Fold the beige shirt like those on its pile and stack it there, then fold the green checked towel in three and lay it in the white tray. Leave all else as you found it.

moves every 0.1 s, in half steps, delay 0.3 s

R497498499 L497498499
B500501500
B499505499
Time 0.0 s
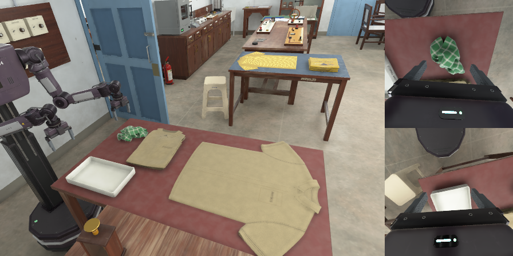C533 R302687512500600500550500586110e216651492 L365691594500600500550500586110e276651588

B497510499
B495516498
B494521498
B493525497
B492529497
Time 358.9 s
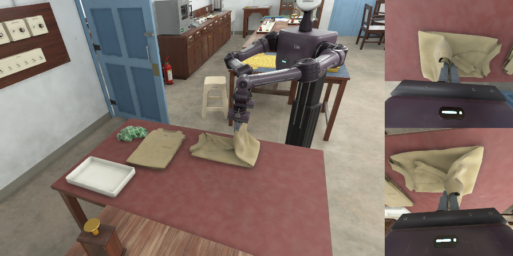C533 R560684547478592468592509463004e558621641 L549684518492600503407491537004e626596506

R524498502 L524498502 B510495500
R526498501 L527498503 B511494500
R526498501 L526498501 B511494500
R527498503 L527500503 B511494500
R529498502 L529498504 B512493499
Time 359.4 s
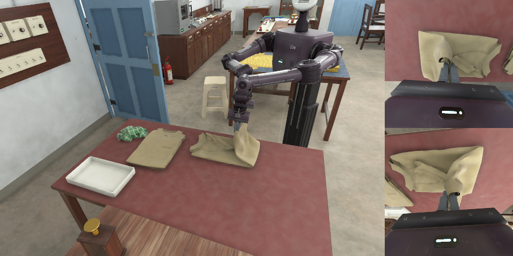C533 R560684547478592468592509463004e553622639 L549684518492600503407491537004e625596501

R530500502 L530498502 B513493499
R529500502 L530498502 B513493500
R530498502 L530498502 B513493500
R533498503 L532498501 B514492500
R533498503 L533498503 B514492500
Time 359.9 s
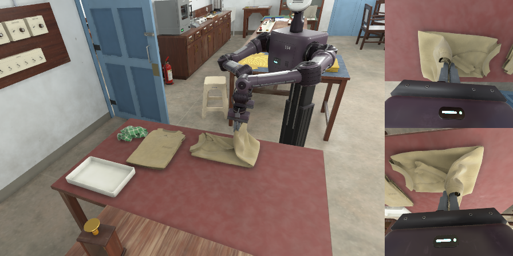C533 R560684547478592468592509463004e546623636 L549684518492600503408491537004e623596496

R533498503e505494483 L533500503 B514492500
R533498503e502488482 L533500503 B514492500
R534498500e501486480 L535498502 B515492500
R534498500e501484480 L535496502 B515492500
R533498503e502484482 L532498501 B515492500
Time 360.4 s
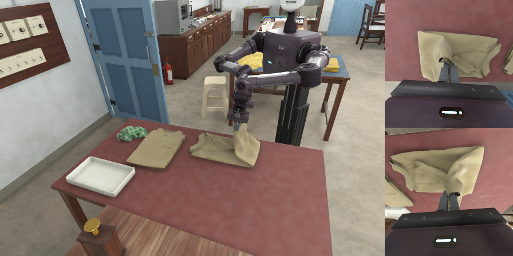C533 R560684547478592468592509463004e539622632 L548684518492600503408491537004e621596492

R535498502e504488482 L533498503 B515492500
R535498502e505486479 L535498502 B515492500
R533498503e505484479 L535498502 B514492500
R533498503e505484479 L535498502 B514492500
R536498504e507484478 L533498503 B514492500
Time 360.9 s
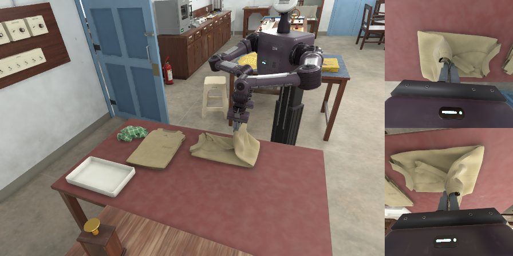C533 R560684546478592468592509463004e530618626 L548684518492600503408491537004e619596488

R533498503e509486478 L533498503 B514492500
R530498502e511486477 L531500503 B514492500
R531498503e508486480 L530500502 B514492500
R531498503e509488479 L530498502 B514493500
R530500502e509488479 L531498503 B513493500
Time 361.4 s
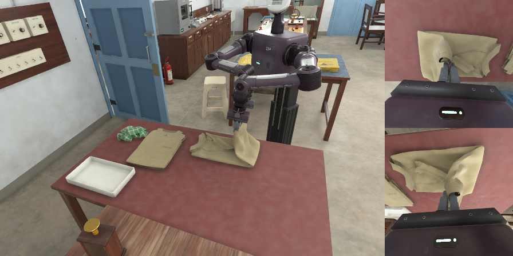C533 R559684547478592468592509463004e523613620 L548684518492600503407491537004e618596486

R529500502e513486478 L530498502 B513493500
R529498502e512490481 L529498502 B512493500
R527498503e509492484 L527498503 B512494500
R527498503e512488481 L527498503 B511494500
R526498501e511492483 L524498502 B511494500
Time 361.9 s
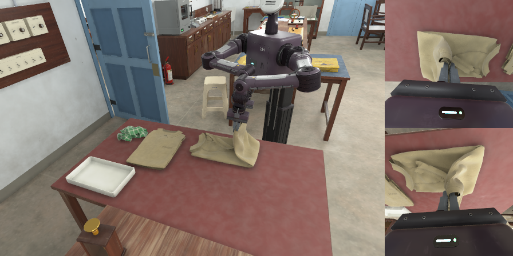C533 R559684547478592468592509463004e518610614 L548684518492600503408491537004e617597484

R522498502e512494485 L524498502 B510494500
R520498503e512490485 L520498503 B509495500
R520498503e512490485 L520498503 B509495500
R520498503e510492488 L520498503 B508496500
R518500504 L518498502 B507496500
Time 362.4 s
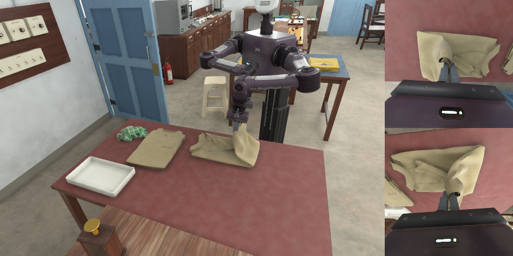C533 R559684547478592468592509463004e515607609 L547684518492600503408491537004e616597484

R516498503 L516498503 B507496500
R514498503 L514498503 B506497500
R511498502e509492490 L511498502 B505497500
R511500502 L510498503 B504497500
R510498503 L510498503 B504498500
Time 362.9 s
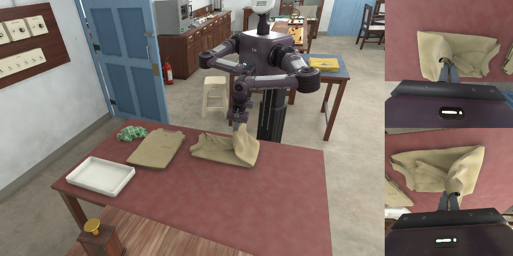C533 R559684547478592468592509463004e513606606 L547684518492600503407491537004e616597483

R508498504 B503499500
L505498502 B502499500
hold
R503498503
L501498504
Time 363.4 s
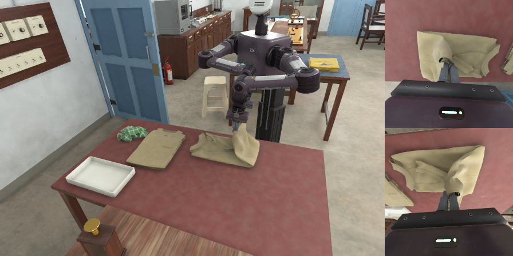C533 R559684547478592468592509463004e512605604 L547684518492600503407491537004e616597483

R501498504
hold
hold
R498500505 L499500503
R486510509499500496500e483492517 L486510509499500496500
R473522514497500492500e469486533 L473522514497500492500
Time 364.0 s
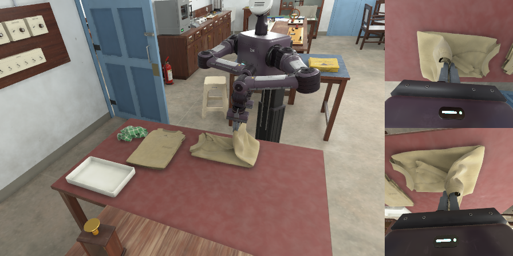C533 R559684547478592468592509463004e512605604 L547684518492600503408491537004e616597483

R465526515497500492500e463494539 L464526518497500492500
R463526516495500493500 L461526516495500493500e432500512
R468528516495500493500 L467526514495500493500e432490517
R469526516497500492500e465532556 L469524514495500493500
R469526516497500492500e471530555 L469524514498500494500
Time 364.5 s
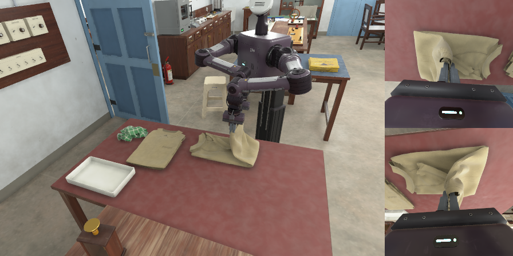C533 R552689549483593467593504463004e505604613 L541689521497600501407497537004e601598485

R467526514497500492500 L468526516497500492500
R467526514497500492500 L467524514497500492500
R465528515497500491500 L468524516497500492500
R466528517495500491500 L468526516497502492500e440508533
R468526516495500493500e484508549 L467526514495502493500e440498539
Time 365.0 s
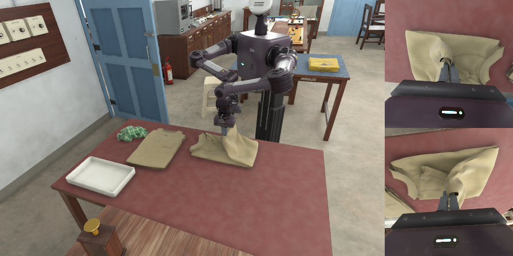C533 R543696552489593464593496462004e497610627 L531697524504600498407505537004e585599491

R469524516497500492500 L467522514496500495500e442502539
R469524514497500492500 L469524516496500495500
R468528516499500492500 L469528516497500492500
R468524516499500492500 L468524516497500492500
R469526516497500492500 L469524516496500495500
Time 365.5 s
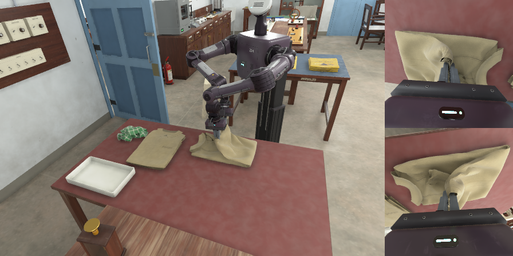C533 R533704556496592461592488463004e493613640 L522704527511599495408512538004e570601500

R469526516497500492500 L469524516496500495500
R468526516498500494500e499502526 L469526516497500492500
R469526516498500494500 L469526514497500492500
R469526516499498492500 L469526514496500495500
R469526514499498492500 L471526515496500495500
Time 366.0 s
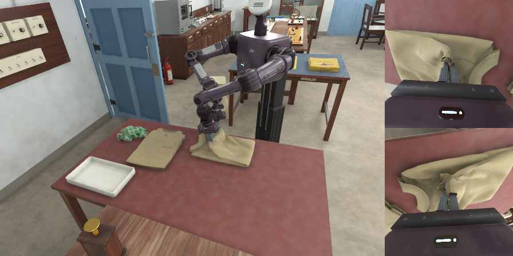C533 R523713560504591460591480463004e492615649 L512713532519598492409521537004e557607514

R469524514497500492500 L471524515498500494500
R471522515498500494500 L473522512498500494500
R484512508499500496500 L484512508
R497504503
L506498498
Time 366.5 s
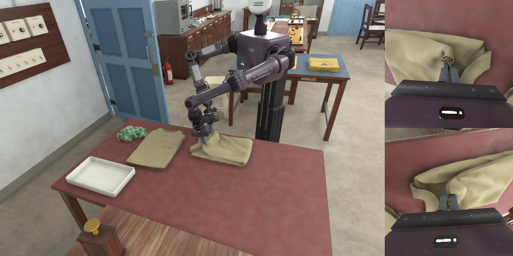C533 R515720564510590459589474464004e492617655 L503720535525596490411527536004e549616534

R504498499
hold
hold
R502498499
L506496500
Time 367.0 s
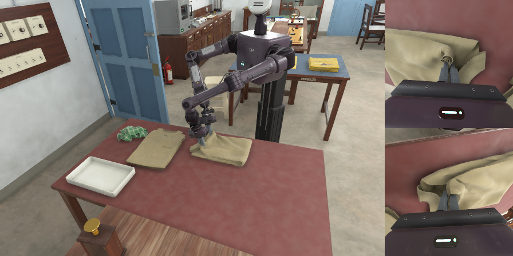C533 R514721564511590458589472464004e492618656 L502721536525596490411527536004e548616536

hold
hold
R502500499
R502500499
R500502500499500498500 L503502501498500501500
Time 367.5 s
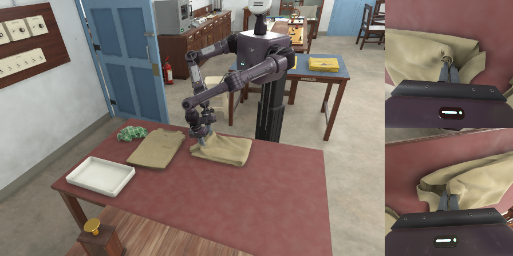C533 R514721564511590458589472464004e492618656 L502721536525596490411527536004e548616536

R495506504498500494500 L497506503496502501500
R489510506497500492500 L492508507495502504500
R488510507497500492500 L490508508495502504500
R488510507497500492500 L491510505495502504500
R489510506497500492500 L493510505495502504500
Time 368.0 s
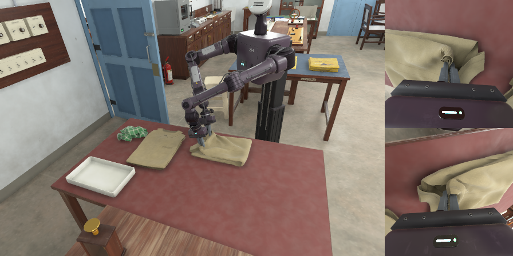C533 R512722565514589457588469465004e493619657 L500722536524596487411527536004e548618539

R491506503498500494506 L495506504495500504514
R494502502499500496500 L499500503499500503507
R498498501499500498518 L503496501500500500518
R500498500 L503494501
R501498502 L503494503
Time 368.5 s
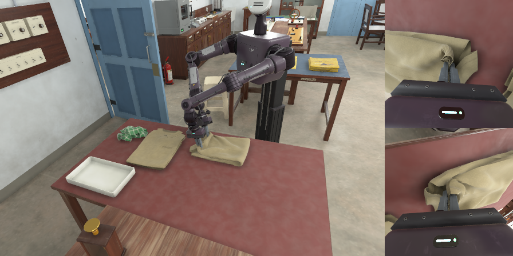C533 R509725566520587455586462465004e493620659 L497725538521596484410526536004e547621546

R501498502
R498492501501500504500 L508496499501500502512
R494484502503500508500 L504486500503500508500
R492478503503500509500e494478500 L496476501504500511500
R491476503503500509500e493476498 L492472503505500513500
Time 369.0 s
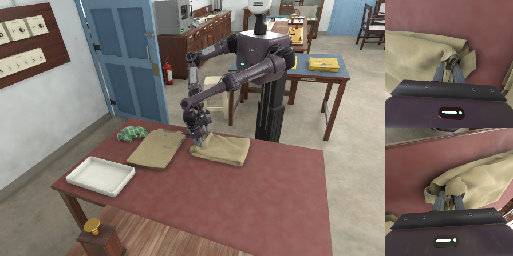C533 R508724567519587456586463465022e493619659 L496724538521596484410526536023e547621548

R489476506504500511503 L494474507504500511500
R490476508504500511503 L493474505504500511500
R493478505504500511506 L495476504506500511506
R501480504506500511500 L501480497505500507500
R508478504507500514507 L501478491501500504512
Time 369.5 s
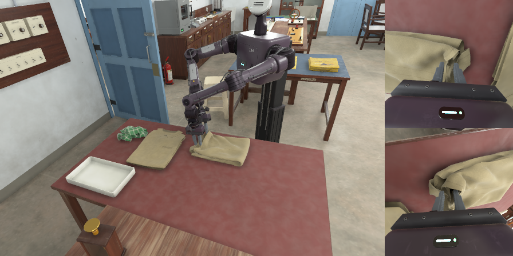C533 R505718568511590458589473464022e491614660 L493718539510599488408514537023e549613531

R510476505506500517500 L502476489501500504500
R511476507506500517505 L504474488502500506505
R511478507508500516500 L503476490502500506500
R508484504506500511500 L504484494
R504492500502500506500
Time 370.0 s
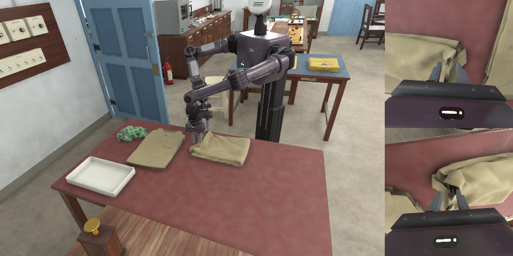C533 R506712569498593464592487463040e490610658 L493712537505599490408508537040e552608523

hold
L501498502
hold
hold
R497506503499500498506 L497506497496500501506
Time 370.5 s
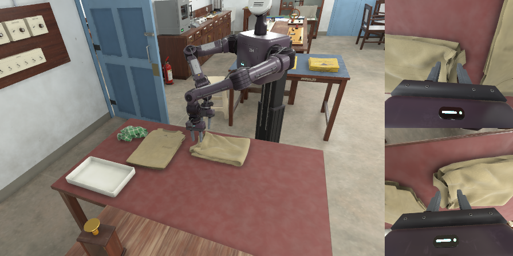C533 R506710570493594466593493463040e490609656 L493710536504599491408507538040e553607521

R492514507500500496514 L490514495494500500514
R489520510502500495500e501506502 L483520495489502500500
R488522513502500493522e501504502 L481524494487502499523
R486524514502500493500e500506506 L480526492487502500500
R488524513500500496505e501510504 L480522492485500501520
